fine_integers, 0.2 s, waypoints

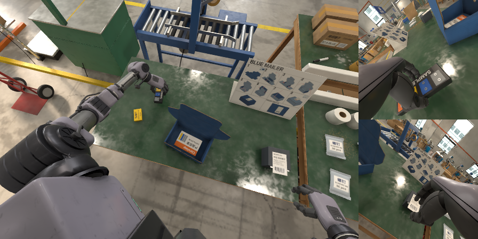R 470 -330 1093, 7 5 -100, 82 57 8, 28, tips 15 25 125, 22 69 125, 5 68 125, -13 69 121, -33 69 109. L 444 501 897, 1 -1 -100, -66 75 -1, 50, tips 15 -13 124, 23 -78 125, 5 -78 125, -14 -78 122, -34 -77 109. Base. Camera 198 41 1696, 25 27 -93, 73 -68 0
46959,-32976,109346,14316,27521,1185,2812,1514,2537,12474,2244,6884,12510,500,6813,12547,-1271,6855,12120,-3278,6950,10928,44363,50059,89718,-11022,29346,-210,4986,1520,-1326,12433,2330,-7798,12528,500,-7825,12492,-1357,-7827,12166,-3433,-7690,10935,0,0,0

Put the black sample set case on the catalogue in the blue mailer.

46962,-33030,109349,14315,27515,1166,2828,1520,2535,12478,2235,6930,12502,500,6808,12549,-1274,6783,12116,-3269,6955,10926,44282,49951,89799,-11031,29363,-308,3532,1720,-4426,11733,2230,-6098,12228,500,-6832,12289,-1358,-7238,12077,-3446,-7454,10943,0,-2,0
